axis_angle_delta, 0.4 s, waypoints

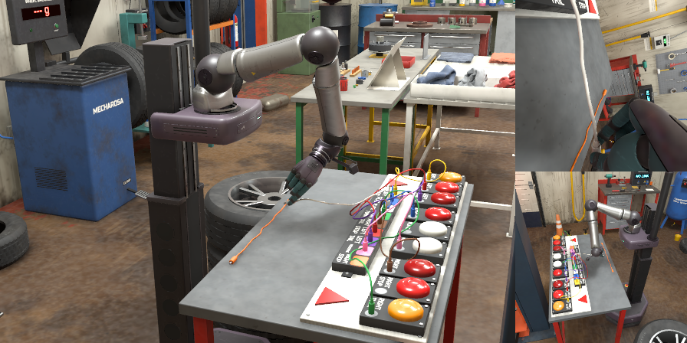R 302 -18 76, -56 -19 -80, 16 -98 13, 1, tips 12 35 125, 16 57 126, 6 45 63, -10 43 56, -22 41 51. Base. Camera 877 -1640 764, -37 87 -33, 92 38 -2

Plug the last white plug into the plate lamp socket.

position: 8.9 -1.0 4.9; rotation: 0.26 -0.86 0.45 21.1; gripper: 0.0; thumb: 0.3 1.6 -0.5; index: 0.2 -1.4 -0.5; middle: 0.0 0.0 0.0; ring: 0.0 0.0 0.0; little: 0.0 0.0 0.0
base: 0.0 0.0 0.0
